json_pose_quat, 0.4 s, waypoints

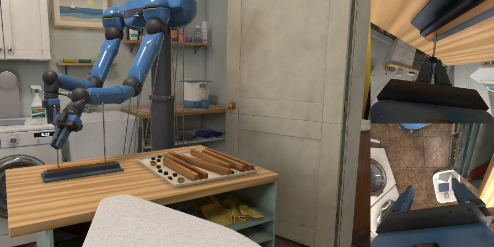R 562 -18 981, 0 0 -100, 7 100 0, 94. L 721 426 968, 60 30 -74, -45 89 0, 17. Base. Camera 1192 1666 1245, -66 -73 -16, -74 67 0
{"right": {"position": [0.562, -0.018, 0.981], "rotation": [0.001, -0.035, -0.999, 0.000], "gripper": 0.094}, "left": {"position": [0.721, 0.426, 0.968], "rotation": [0.350, -0.215, 0.908, 0.081], "gripper": 0.017}, "base": [0.000, 0.000, 0.000]}

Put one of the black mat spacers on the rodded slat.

{"right": {"position": [0.561, -0.018, 0.981]}, "left": {"position": [0.722, 0.425, 0.901], "gripper": 0.000}}
